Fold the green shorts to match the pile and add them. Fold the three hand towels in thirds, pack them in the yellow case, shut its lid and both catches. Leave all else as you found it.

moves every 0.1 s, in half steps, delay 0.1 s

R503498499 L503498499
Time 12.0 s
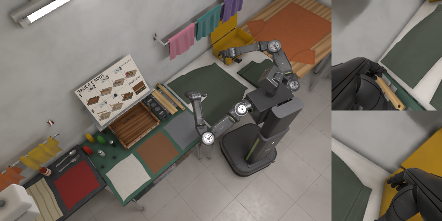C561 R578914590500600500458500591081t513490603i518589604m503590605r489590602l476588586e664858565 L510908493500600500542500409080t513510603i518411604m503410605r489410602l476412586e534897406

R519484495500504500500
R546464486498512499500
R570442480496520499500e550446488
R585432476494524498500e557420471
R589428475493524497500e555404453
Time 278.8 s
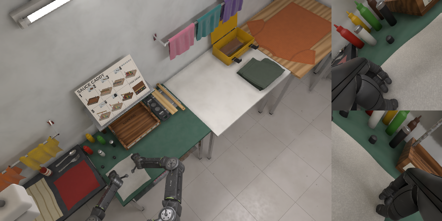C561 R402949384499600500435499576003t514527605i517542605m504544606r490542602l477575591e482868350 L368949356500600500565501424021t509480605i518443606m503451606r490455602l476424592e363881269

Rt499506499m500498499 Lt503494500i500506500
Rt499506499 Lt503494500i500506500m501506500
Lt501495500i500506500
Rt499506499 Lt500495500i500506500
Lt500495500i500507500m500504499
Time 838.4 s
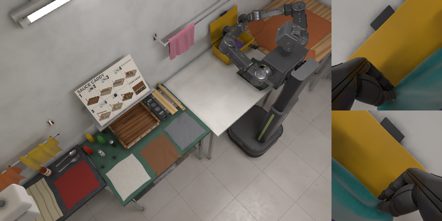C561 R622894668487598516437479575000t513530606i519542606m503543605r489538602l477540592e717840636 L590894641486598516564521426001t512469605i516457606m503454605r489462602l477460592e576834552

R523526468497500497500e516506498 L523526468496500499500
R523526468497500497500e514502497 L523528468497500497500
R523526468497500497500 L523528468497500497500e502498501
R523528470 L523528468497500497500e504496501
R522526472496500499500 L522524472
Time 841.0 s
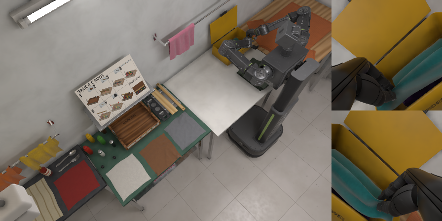C561 R639916648491599510436486575000t513530606i519542606m503543605r489538602l477540592e729849633 L607916620491599510564514425001t512469605i516457606m503454605r489462602l477460592e576841553

R510492487504500501500 L510492487
R510492485 L510492485503500503500
R510492485503500503500 L510492485e506486502
R510492485 L510492485e512482507
R510492487 L510492487502500501500e511474504
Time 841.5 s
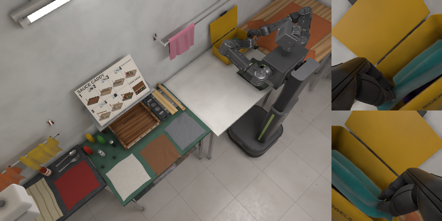C561 R641915646490599512436484575000t513530606i519542606m503543605r489538602l477540592e731849632 L609915618490599512564516425001t512469605i516457606m503454605r489462602l477460592e576840553

R510492487502500501500 L508492486502500501500e511474504
R506496490502500501500
R503496493 L503496493
hold
hold
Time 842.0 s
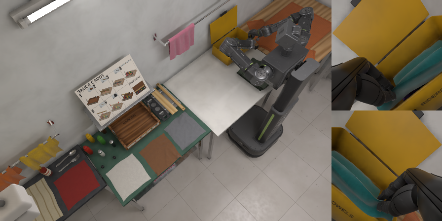C561 R642914644489599513436483575000t513530606i519542606m503543605r489538602l477540592e733849631 L610914617489599513564517425001t512469605i516457606m503454605r489462602l477460592e578836554

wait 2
R497502501 L497504501
R493508506 L493508506
R490512509499500497500 L490512509498500499500
R487512510 L488512508
R487512510497500497500 L487512510498500499500
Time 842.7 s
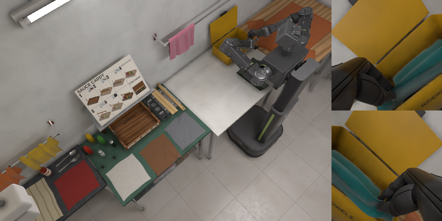C561 R641916646490599512436484575000t513530606i519542606m503543605r489538602l477540592e732850632 L609916618489599512564516425001t512469605i516457606m503454605r489462602l477460592e578837554

R490512509 L488512508499500497500
R490512509 L490512509499500497500
R489512511498500499500 L489512511499500497500
R486508514 L486510514
R484506517498500499500 L483506517499500497500
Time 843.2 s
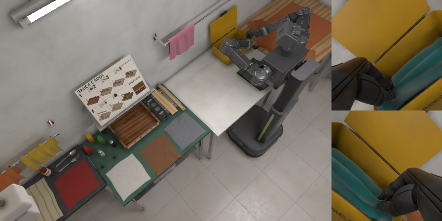C561 R639919648491599511436486575000t513530606i519542606m503543605r489538602l477540592e728850633 L607919621491599511564514425001t512469605i516457606m503454605r489462602l477460592e578840554

R481502520499500497500e475494509 L481502520
R479502520e470492510 L479502520498500499500
R479500520 L481502520498500499500
R479502522498500499500 L479502520
R478506523 L478508523499500497500
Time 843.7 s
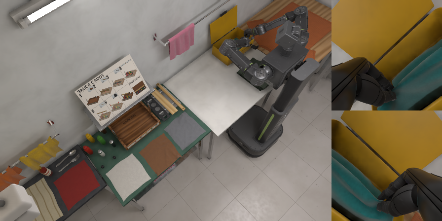C561 R635920653492599510436488576000t513530606i519542606m503543605r489538602l477540592e723849634 L603920626492599509565512425001t512469605i516457606m503454605r489462602l477460592e578841554

R477512525498500499500 L477512525e494532498
R474516526499500497500 L474516526499500497500e494538498
R474518526499500497500 L474518526
R474518526 L474518528498500499500e504536501
R474518526498500499500 L474518528e501542498
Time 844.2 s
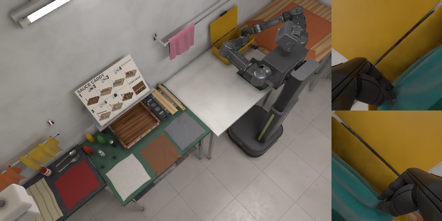C561 R630923659493599508436490576000t513530606i519542606m503543605r489538602l477540592e718850636 L598923631493599508565510425001t512469605i516457606m503454605r489462602l477460592e577846554

R476518529 L474518526499500497500
R474518526499500497500 L474520526499500497500
R478518523499500497500 L476520523
R481520520 L481520520
R484522517498500499500 L483520517498500499500
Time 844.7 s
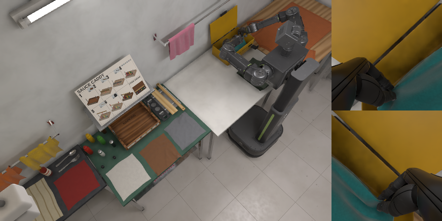C561 R625928665495600506435492576000t513530606i519542606m503543605r489538602l477540592e710852637 L592927638495600506565508424001t512469605i516457606m503454605r489462602l477460592e579854555

R485522516498500499500 L485522516499500497500
R485522516499500497500 L485522516e512538503
R483522515499500497500e465506501 L485522516499500497500e513540501
R483522515e463506500 L484524513e514540501
R483520515498500499500 L484524513498500499500e518536503
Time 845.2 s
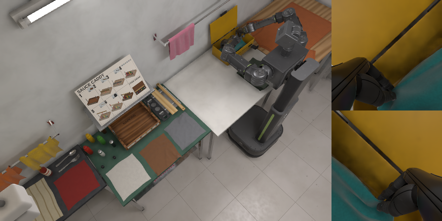C561 R621933669496600505435494576000t513530606i519542606m503543605r489538602l477540592e704854637 L589932642496600504565506424001t512470605i516457606m503454605r489462602l477460592e581861556

R487522512 L487522512e520534504
R489522511 L489522511e522534504
R493522508 L490522509e521532502
R493520508 L491522507e519532501
R491520507 L491522507e521532502
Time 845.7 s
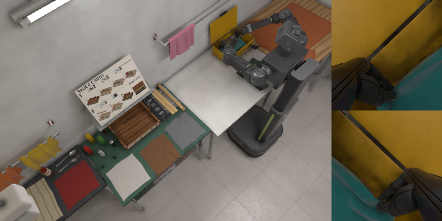C561 R619938672496600504435495576000t513530606i519542606m503543605r489538602l477540592e699856637 L587938644496600503565505424001t512470605i516457606m503454605r489462602l477460592e585867556

R491520507 L491520505e521528502
R494514504 L495516502
hold
L499502497
hold
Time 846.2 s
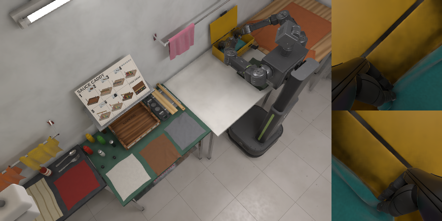C561 R618941673496600504435495576000t513530606i519542606m503543605r489538602l477540592e697858636 L586941646496600504565505424001t512469605i516457606m503454605r489462602l477460592e587870556

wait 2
Rt502524491i498489495m501496498r500502500l499502501 Lt502479491i500512495m501504498r500498501l500499500
R499498497t501511496i499501500m501504500r499510501l498506501 L499496497t501491496i501500499m500497499r500491501l498493501e503510497
R498496499t500496498i500512500m501513500r500516501l499518501 Lt501505499i502489500m500490500r499486501l499485501e503512497
Rt500491499i498516500r500517500l500519500 L499496497t500511500i502486500m500488501r500486500l500483500
Rt500488500i498516499m500513500 L499498497502500501500t500513500i501486499m500490501r501492499
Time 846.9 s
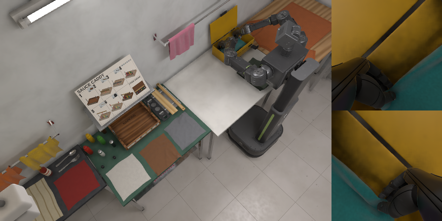C561 R618940673496600504435495576013t513527604i519551606m504553605r489553603l475555593e697858636 L585940646496600504565505424014t513473604i517448606m503445605r489449603l475446593e587872556

R501496498502500501500t500492500i499509499m500507500r501507499l501505499 Lt500508500i500492499m500495500r501492499e505512498
R501496498i500502500m500503500l501502499 L501496498i500498500m500499500l501496499
Ri500499500 Lt500499500e506516496
R499496497 Lt500499500
L499496497
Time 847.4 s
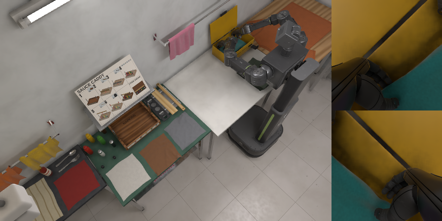C561 R618940674496600505435494576027t513519604i518559605m504559605r490559602l477561592e697858636 L585940646496600504565506424027t513480604i518441605m503441605r490441602l477439591e587873555

R498496499 L499496497502500501500e505514498
R498496499502500501500 Le506514496
Rt500501500 L499498497
L499498497
hold
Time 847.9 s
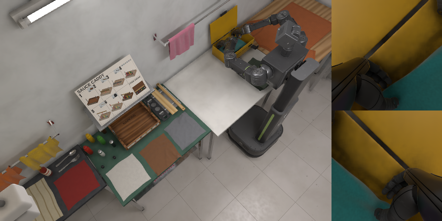C561 R617940674496600505435493576027t513520604i518559605m504559605r490559602l477561592e697858636 L585940646496600505565507424026t513480604i518441606m503441605r490441602l477439591e588876554

hold
hold
hold
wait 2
R501486498m499501501 L500484496
R501474498502500501500 L500472496502500501500
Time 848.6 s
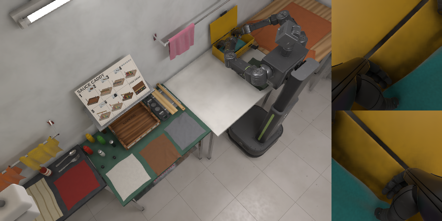C561 R617940674496600505435493576026t513520604i518559605m503559605r490559602l477561592e697858636 L585940646496600505565507424026t513480604i518441606m503441605r490441602l477439591e587876554

R500462496 L500462496
R500460496 L500462496
R500460496502500501500 L500460496501500503500
R502460494m501500499 L501460496
R510452485501500503500 L510452485
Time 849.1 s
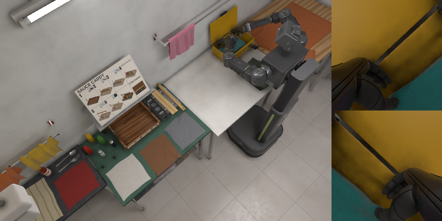C561 R617932674495600507435492576027t513520604i518559605m503559606r490559602l477561592e700854637 L585932646494600506565508424026t513480604i518441606m503441605r490441602l477439591e584872554

R520444471 L519444473502500501500
R529438464 L528438462
R531434459e546464499 L531436459e464472483
R531434459 L532436457e468464489
R531436459500500500500 L531436459500500500500e470444495
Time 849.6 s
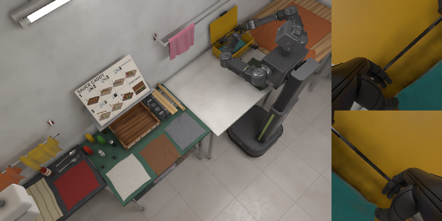C561 R622921668494600507435491576027t513520604i518559605m504559605r490559602l477561592e707849637 L590921641494600507565510425026t513480604i518441606m503441605r490441602l477439591e578869551

R531436459 L531436459e475432499
R531436459502500501500 L533436459500500500500e477420497
R534436458 L532436457e483410500
R531440461 L531440459e490412503
R523456470 L521456469e496436500
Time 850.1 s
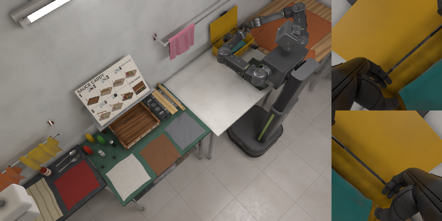C561 R629907660493599508436489576027t513520604i518559605m504559605r490559602l477561592e720842635 L597907633493599509565511425026t513480604i518441606m503441605r490441602l477439591e572851550

hold
hold
hold
hold
L501498496
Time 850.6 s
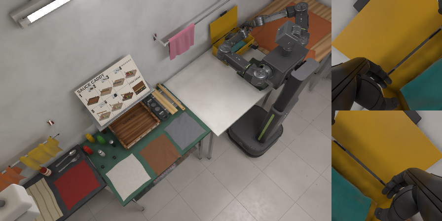C561 R630904658493599508436490576027t513520604i518559605m504559605r490559602l477561592e722841635 L598904631494600508565510425026t513480604i518441606m503441605r490441602l477439591e571847549

hold
hold
R501496496 L501498496
L501498496
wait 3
B500501500
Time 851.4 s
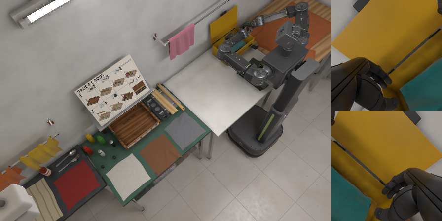C561 R631904658493599508436490576027t513520604i518559605m504559605r490559602l477561592e722841635 L599904631494600507565510425026t513480604i518441606m503441605r490441602l477439591e571847550

B500507500
B500520500
L496498494502500501500 B500534500
B500547500
B500556500
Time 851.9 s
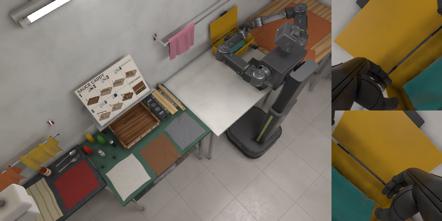C561 R624904652493599508436490576027t513520604i518559605m504559605r490559602l477561592e712841627 L592904625493599507565510425026t513480604i518441606m503441605r490441602l477439591e561847541

B501562500
B501563500
B500560500
B500554500
B500545500
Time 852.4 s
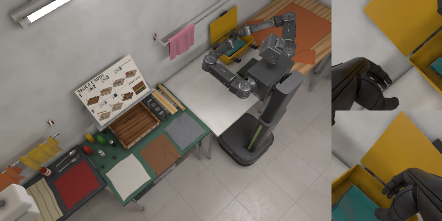C561 R599904631493599508436490576027t513520604i518559605m504559605r490559602l477561592e689841606 L567904604493599508565510425026t513480604i518441606m503441605r490441602l477439591e538847521

B500533500
R504500501 B500518500
hold
hold
hold
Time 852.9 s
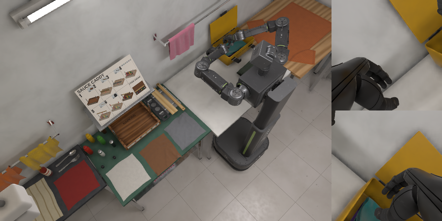C561 R590904623493599508436490576027t513520604i518559605m504559605r490559602l477561592e682841600 L558904596493599508565511425026t513480604i518441606m503441605r490441602l477439591e531847516

hold
hold
hold
hold
hold
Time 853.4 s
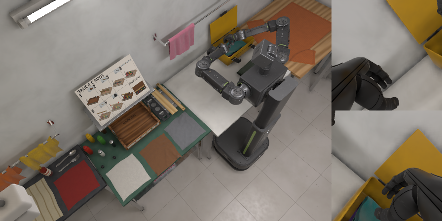C561 R590904623493599508436490576027t513520604i518559605m504559605r490559602l477561592e682841600 L558904596493599508565511425026t513480604i518441606m503441605r490441602l477439591e531847515

hold
hold
hold
hold
hold
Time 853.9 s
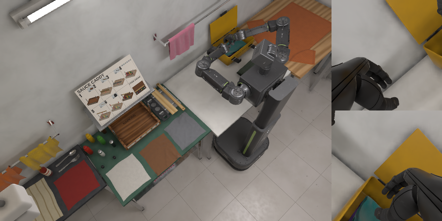C561 R590904624493599508436490576027t513520604i518559605m504559605r490559602l477561592e682841600 L559904596493599508565511425026t513480604i518441606m503441605r490441602l477439591e531847515

R472500493507500505500t500493500i500506500m500506500r500506500l500506500 L472500493507500505500t500506500i500495500m500495500r500495500l500495500e490484492
R446502489512500509500 L444502489512500509500t500507500i500493500m500493500r500493500l500494500e477474478
R422504484516500513500l500505500 L420504484516500513500
R414506483517500516500 L413506481516500513500
R414506483517500516500 L412506482517500516500
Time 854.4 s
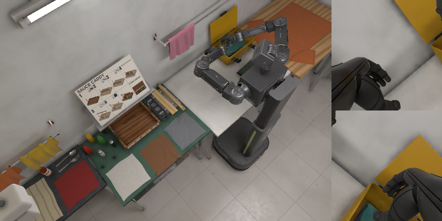C561 R584904623490599513436484575038t513514604i518565605m504565605r490565602l477567592e676842602 L552904596489599513564517425038t513486604i518435606m503435606r490435602l477433591e528844512

R416504484517500516500 L416506484517500516500
R418506485517500516500e423522504 L418506485517500516500e465510458
R418506485519500516500 L416506484518500514500e467510459
R418506485519500516500 L414506483518500514500e468514457
R419504483519498516500 L417504482517500516500
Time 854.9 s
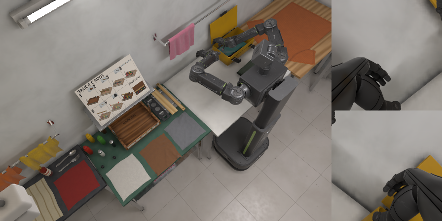C561 R566906621479595525439468572039t513513604i518565605m504565605r490565602l477567592e661846603 L533906593479594525561533428040t513487604i518434606m503434606r490434602l477433591e520845503

R435496481521498517500 L433496478520500519500
R453482477524500520500 L454484475524500520500
R470474473527500524500 L470476473525500523500
R477472471529500524500 L476470473527500524500
R477472471529500524500e474518494 L477470471527500524500
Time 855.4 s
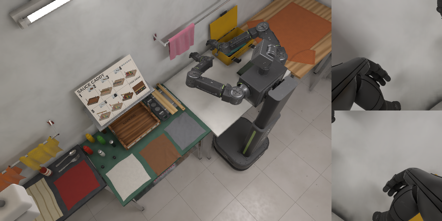C561 R552904617467586539444449565039t513513604i518565605m504565605r490565602l477567592e650852602 L520904589467586539556551434040t513487604i518434606m503434606r490434602l477433591e515848495

R477472471529500524500 L476472473530500523500
R475472471527500524500 L475474471530500523500
R475474471527500524500 L476474473530500523500
R477474471527500524500e472532489 L477472471527500524500
R477474471529500524500e477544487 L478472474527500524500e489532468
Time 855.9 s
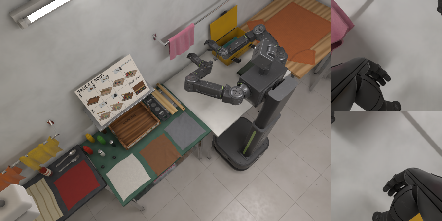C561 R547898612454570555454429553040t513513604i518565605m504565605r490565602l477567592e644856601 L514898584454570555545572447040t513487604i518434606m503434606r490434602l477433591e511851488

R481472473529500524500e484554485 L480472475529498524500e491546464
R484470474530498527500e492570482 L484472474531498525500e494554465
R488470476530500527500e500578478 L486470475533500526500e497552469
R490470477532500528500e500580474 L489470474532500528500e499548470
R490470477533500526500e496574473 L488468476533500526500e502552468
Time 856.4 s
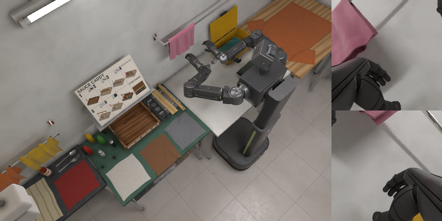C561 R542890607442546567470411535040t513513604i518565605m504565605r490565602l477567592e642871596 L509891579442546568530589465040t513487604i518434606m503434606r490434602l477433591e509861479

R490470477533500526500e492566471 L488470476533500526500e505556470
R490470477533500526500e488558471 L487470478533500526500e507556471
R490470477532500528500e484550470 L486470475532500528500e508554473
R489470478532500528500e481544471 L488470476532500528500e511550477
R489470478532500528500e478540470 L486470475532498528500e513548479
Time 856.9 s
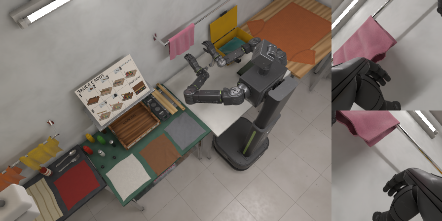C561 R539883602436518575488402514040t513513604i518565605m504565605r490565602l477567592e639882591 L506883574436518575512598486040t513487604i518434606m503434606r490434602l477433591e511872472

R487470478531500525500e476538469 L487470478531498525500e516548483
R486470475531500525500e475536466 L486470475531500525500e516544483
R486470464528500522500e472538461 L486468464527500524500e512536475
R485470451524500520500e472540457 L483468450524500520500e507526462
R483468440521500517500e472542452 L482466441521500517500e503518454
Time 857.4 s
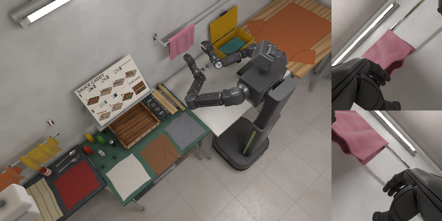C561 R536877598435493576505400494040t513513604i518565605m504565605r490565602l477567592e636889585 L504877570435493576496600505040t513487604i518434606m503434606r490434602l477433591e513879468

R483466435519500516500e469540449 L482466437519500516500e502514451
R483466435519500516500e467538448 L482466437519500516500e504514452
R482466437519500516500e466534446 L482466437519500516500e506514453
R482466437519500516500e466530446 L482466437519500516500e508514454
R482466437517500516500e465526443 L482464437519500516500e509514456
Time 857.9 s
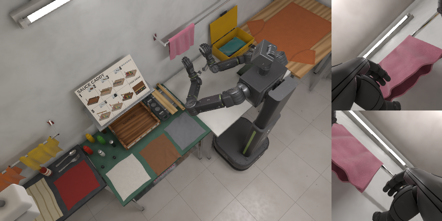C561 R531869583438473573517404479040t513513604i518565605m504565605r490565602l477567592e628898573 L499869556438473573483596520040t513487604i518434606m503434606r490434602l477433591e514882455

R483466435517498516500e463522442 L484464438519498516500e510514459
R485468440517498516500e464516445 L485468440519498516500e510514463
R491478458e474510462 L491476458e510512476
R496488477e485504479 L495488479508500507500
R501494492503500503500 L500494494
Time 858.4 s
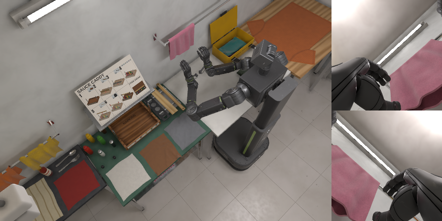C561 R528863572441459569527409468040t513513604i518565605m504565605r490565602l477567592e623902563 L496863544441459569473591531040t513487604i518434606m503434606r490434602l477433591e516884448

hold
hold
hold
hold
hold
R506500502 L506500502
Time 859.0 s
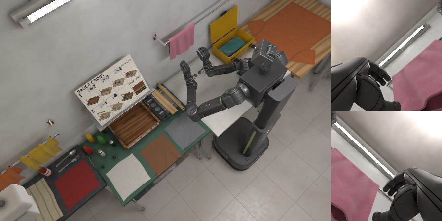C561 R528862571441457569528410468040t513513604i518565605m504565605r490565602l477567592e622902563 L495862543441458569472591532040t513487604i518434606m503434606r490434602l477433591e516884448

hold
L506498502
R504498501 L504498501
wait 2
R490498503502492501500e490494498 L488496497504500501500e503506503
R474496505505482504500e477484499 L472496493505500504500e507512505
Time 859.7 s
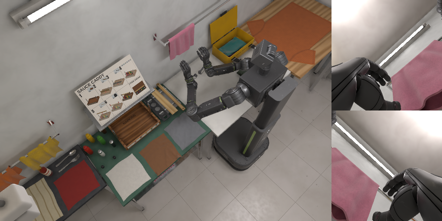C561 R528862572441457569528409468040t513513604i518565605m504565605r490565602l477567592e622902563 L496862544441458569472591532040t513487604i518434606m503434606r490434602l477433591e516885448

R461496506506474507500e465468508 L459496490507500505500e509518506
R457496506506472507500e456454513 L452496490506500507500e510518508
R457496506506472507500e452446513 L452496490508500507500e510520513
R458494507506474507500 L456496491508500507500e511520515
R465494512504480506500 L470496495e509518514
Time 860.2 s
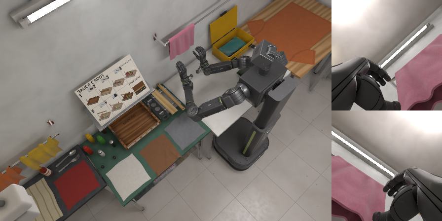C561 R519862572432452555537412470040t513513604i518565605m504565605r490565602l477567592e614893565 L487862542443452567469588537040t513487604i518434606m503434606r490434602l477433591e518888450

R472496517 L484498498e509516510
R475496520 L496498500e510514508
R479496522 L499498502e510514508
R479496522e466480467 L501496503e510512508
R479498520e467484463 L501498503e508512507
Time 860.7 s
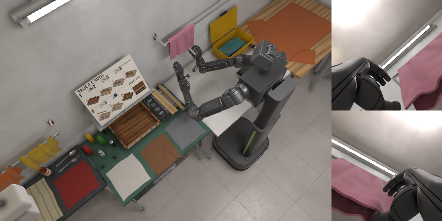C561 R512861576430449550541414471040t513513604i518565605m504565605r490565602l477567592e606887561 L483861542444450566467587538040t513487604i518434606m503434606r490434602l477433591e519891451

R487500512e476490469
R493500506 L502498501
hold
hold
hold
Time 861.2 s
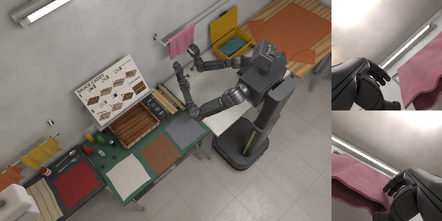C561 R509861578429450550541414471040t513513604i518565605m504565605r490565602l477567592e603886557 L483861542444450566467587538040t513487604i518434606m503434606r490434602l477433591e520892452

hold
hold
hold
R507496498
hold
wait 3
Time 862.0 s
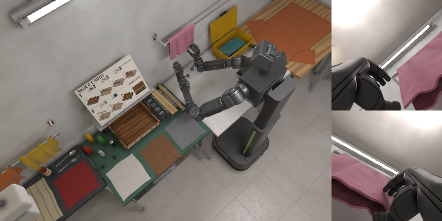C561 R509861578429450550541413471040t513513604i518565605m504565605r490565602l477567592e604886557 L483861542444450566467587538040t513487604i518434606m503434606r490434602l477433591e520892452

R504492500t500503500i500497500m500498500r500498500l500497500
R504488500t500505500i500495500m500495500r500496500l500495500
R506484500i500495500r500496500l500495500
R504484500t500504500i500495500m500495500r500495500l500495500e502488512
R504484500t500504500i500495500m500496500r500496500l500495500
R504484500m500496500r500496500
